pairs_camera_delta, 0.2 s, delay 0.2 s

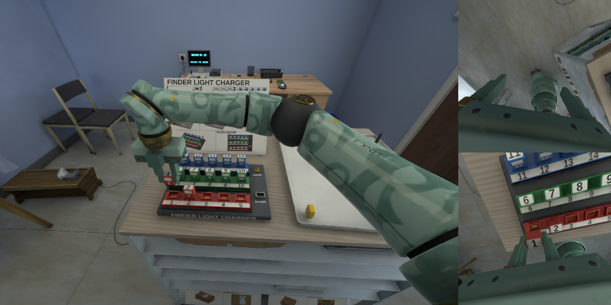R -164 68 477, -1 78 62, 100 3 -3, 29. L -457 155 186, 0 78 62, 75 -41 52, 110. Base. Head -21 39. Camera 469, 0 -78 -62

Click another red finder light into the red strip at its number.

R: position x=-1 y=+19 z=+12 rotation rx=+0.1 ry=-0.2 rz=-0.1 grip=-10 | L: position x=+0 y=+0 z=+0 | base forward=+0 left=+0 turn_left=+0.0
